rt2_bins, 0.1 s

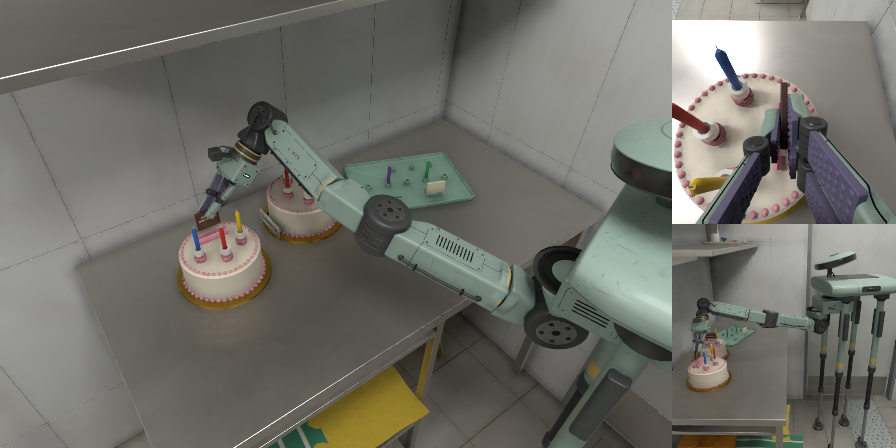R 949 234 170, 18 67 -72, 97 -26 0, 5. Base. Camera 174 712 897, 48 -57 -67, -77 -64 0

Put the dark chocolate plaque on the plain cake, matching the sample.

0 128 128 123 128 128 126 255 128 128 128
